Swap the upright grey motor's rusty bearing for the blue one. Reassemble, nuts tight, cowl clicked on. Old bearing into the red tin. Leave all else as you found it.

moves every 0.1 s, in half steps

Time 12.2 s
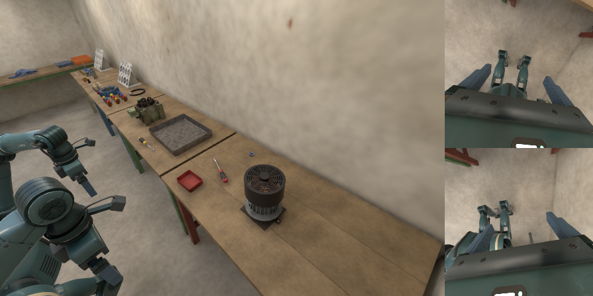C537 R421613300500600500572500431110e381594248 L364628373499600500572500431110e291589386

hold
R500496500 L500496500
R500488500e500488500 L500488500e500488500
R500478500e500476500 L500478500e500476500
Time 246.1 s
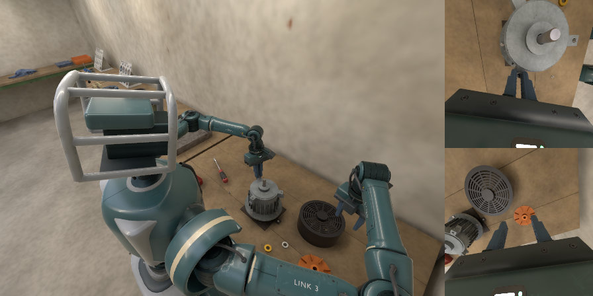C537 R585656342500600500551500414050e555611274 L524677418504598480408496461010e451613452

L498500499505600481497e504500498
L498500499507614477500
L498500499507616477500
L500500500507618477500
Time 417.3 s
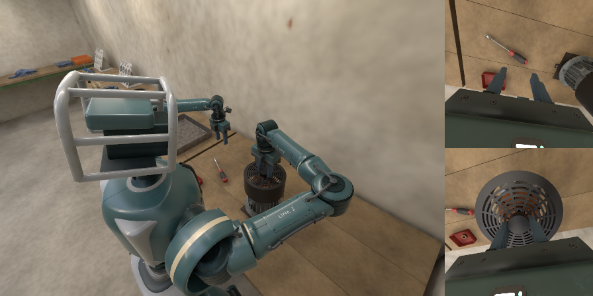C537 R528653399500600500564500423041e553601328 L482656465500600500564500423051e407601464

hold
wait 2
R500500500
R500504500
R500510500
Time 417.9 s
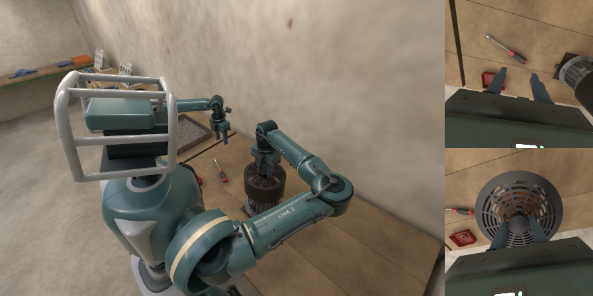C537 R528654399500600500564500423041e553601328 L482656465500600500564500423051e407601464

R500510500
R500510500
R500510500
R501510498
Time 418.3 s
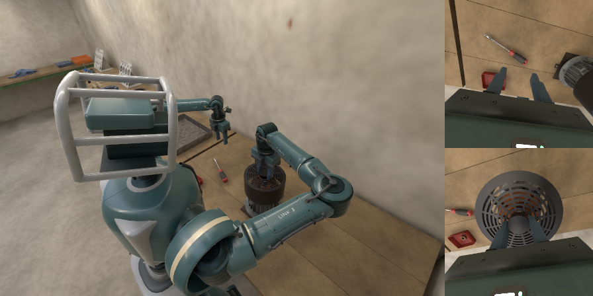C537 R528656399500600500564500423041e554602328 L482656465500600500564500423051e407601464

R500510497
R498510499
R500510500
R500510500
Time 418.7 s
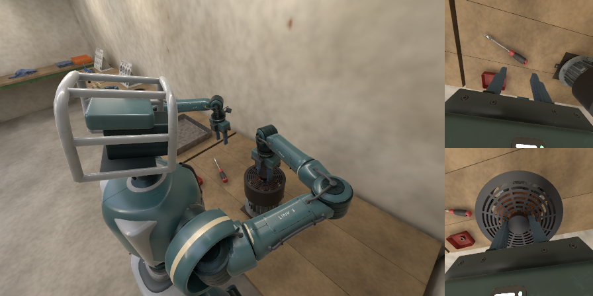C537 R528658399500600500564500423041e554603328 L482656465500600500564500423051e407601464

R500510500
R500510500
R500512500
R500514500
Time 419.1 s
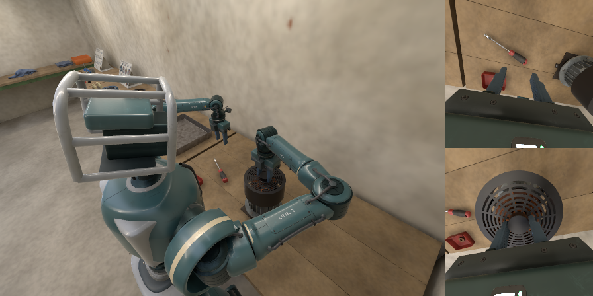C537 R528659399500600500564500423041e554604328 L482656465500600500564500423051e407601464

R500500500
hold
hold
R500500500
hold
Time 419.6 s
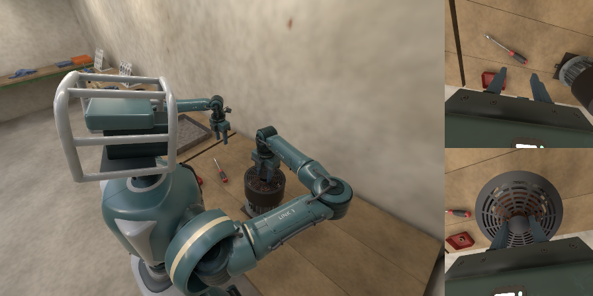C537 R528659399500600500564500423041e554604328 L482656465500600500564500423051e407601464

hold
R500504500
R500510500
R500514500
R500518500
R500524500
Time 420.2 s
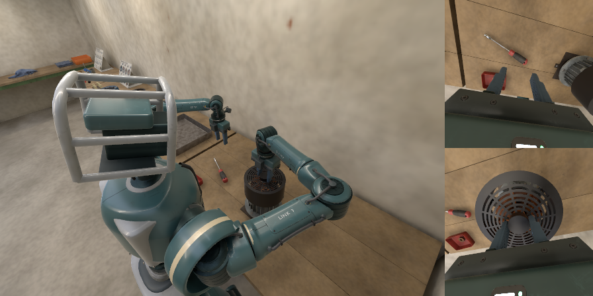C537 R528659399501600500564500423041e554604328 L482656465500600500564500423051e407601464

R500528500499500502500
hold
hold
R500516500
R500508500
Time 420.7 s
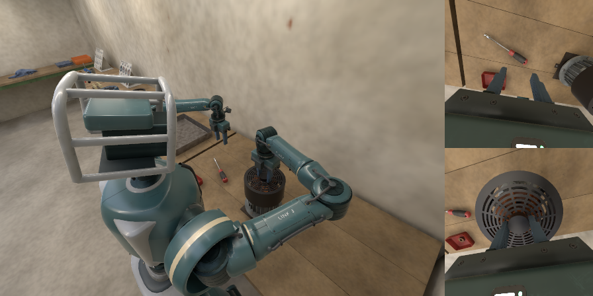C537 R528660399501600500564500423041e554604328 L482656465500600500564500423051e407601464

R500500500
R500494500
hold
hold
hold
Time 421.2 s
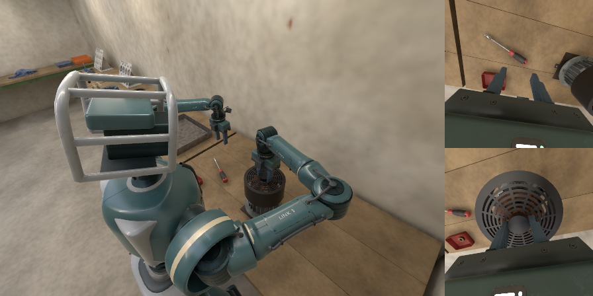C537 R528660399500600500564500423041e554604328 L482656465500600500564500423051e407601464

R500498500
hold
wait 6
R500500500500500500514
hold
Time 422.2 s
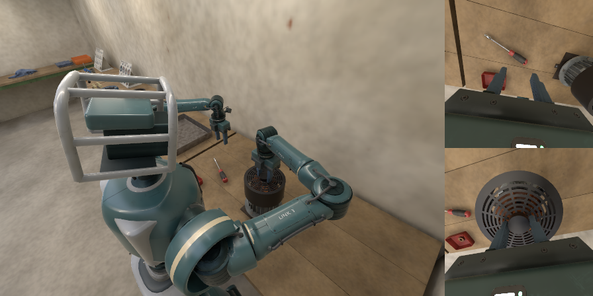C537 R528659399500600500564500423046e554604328 L482656465500600500564500423051e407601464

hold
hold
R500496500
R500478500
